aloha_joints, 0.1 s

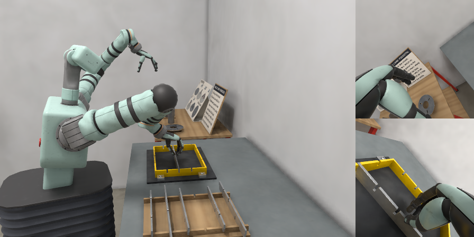R joints 119 53 -107 130 -154 91 -85, 479 -98 55, 12 0 -99, 98 -17 12, 4, tips 13 33 104, 18 50 106, 2 48 105. L joints 123 86 -62 96 139 -123 82, 477 297 391, 0 0 -100, -100 0 0, 81, tips 13 10 103, 18 -89 104, 3 -90 105. Torso joints 195. Base. Camera 76 -1152 529, 36 90 -27, 93 -37 -2
[2.155, 1.509, -1.080, 1.673, 2.422, -2.141, 1.436, 1.00, 0.013, 0.010, 0.103, 0.018, -0.089, 0.104, 0.003, -0.090, 0.105, 2.071, 0.930, -1.861, 2.260, -2.694, 1.585, -1.490, 0.05, 0.013, 0.033, 0.104, 0.018, 0.050, 0.106, 0.002, 0.048, 0.105, 0.195, 0.000, 0.000, 0.000]

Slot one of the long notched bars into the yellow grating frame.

[2.155, 1.508, -1.080, 1.673, 2.421, -2.141, 1.436, 1.00, 0.013, 0.010, 0.103, 0.018, -0.089, 0.104, 0.003, -0.090, 0.105, 2.141, 0.976, -1.855, 2.312, -2.625, 1.705, -1.454, 0.19, 0.013, 0.026, 0.104, 0.018, 0.055, 0.106, 0.003, 0.054, 0.105, 0.195, 0.000, 0.000, 0.000]
